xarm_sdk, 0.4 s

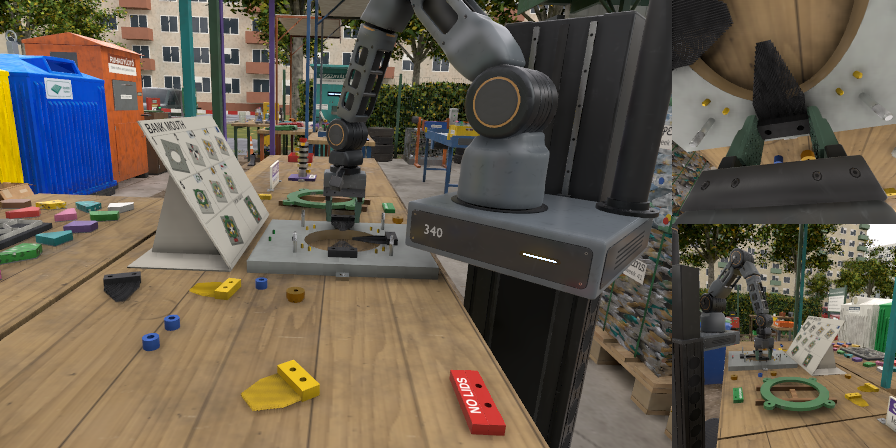R 59 -368 52, 0 -2 -100, 69 -72 1, 55. Base. Camera 790 322 302, -69 -67 -26, -70 71 3
arm.set_servo_cartesian([59.0, -368.4, 51.9, 179.4, 0.8, 43.8])
arm.set_gripper_position(496)
base.move(0.0, 0.0, 0.0)

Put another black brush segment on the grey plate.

arm.set_servo_cartesian([58.6, -368.6, 43.0, 179.4, 0.8, 43.8])
arm.set_gripper_position(414)
